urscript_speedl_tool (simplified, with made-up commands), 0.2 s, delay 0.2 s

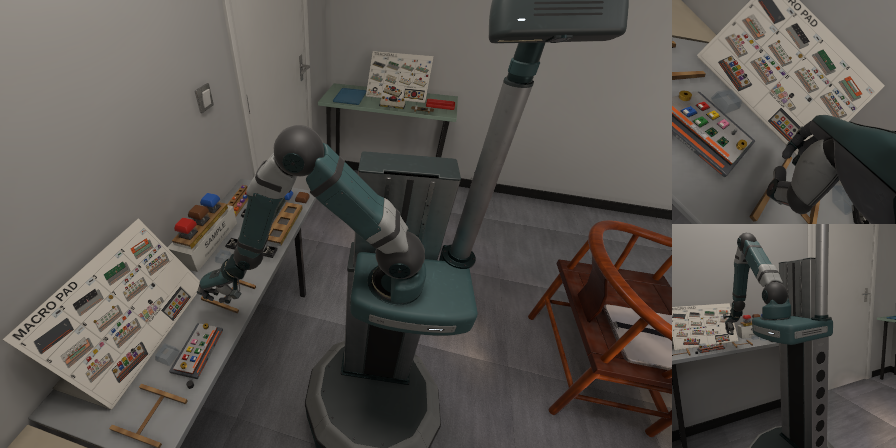R -351 860 637, -6 100 -2, -98 -5 19, 6, tips 18 32 107, 18 63 108, 6 43 74. Base. Camera 1691, 0 65 76, 100 -1 0

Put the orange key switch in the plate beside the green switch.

speedl(in_tool([0.000, 0.000, 0.000, 0.00, 0.00, 0.00]), a=5)
rq_move(238)
set_thumb([0.000, 0.000, 0.000])
set_index([0.000, 0.000, 0.000])
set_middle([0.000, 0.000, 0.000])
set_base([-0.304, 0.000, 0.00])
